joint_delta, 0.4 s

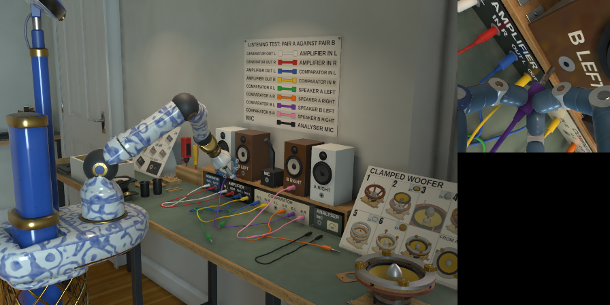R joints 29 53 57 98 79 -40 -38, 704 82 135, 66 0 -75, 37 -87 32, 9, tips 0 -15 133, 6 4 129, -12 9 133. Torso joints 527. Base. Camera -594 -1432 642, 63 75 -20, 77 -64 0

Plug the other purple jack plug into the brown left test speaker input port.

R491499494502476490536491t500505497i501500501m504494495 B500500500
